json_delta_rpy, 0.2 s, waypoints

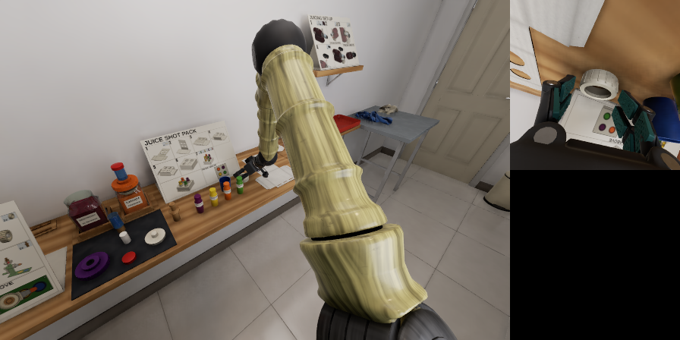R 812 -538 35, 67 14 -73, -21 98 0, 74. Base. Head -39 34. Camera 119 -57 636, 64 -52 -56, -63 -78 0

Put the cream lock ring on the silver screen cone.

{"arm": {"position": {"x": -1.9, "y": -0.1, "z": 0.4}, "rotation": {"roll": 1.2, "pitch": -4.8, "yaw": 0.4}}, "base": {"forward": -0.1, "left": 0.0, "turn_left": 0.0}, "head": {"pan": 0.1, "tilt": 0.0}}
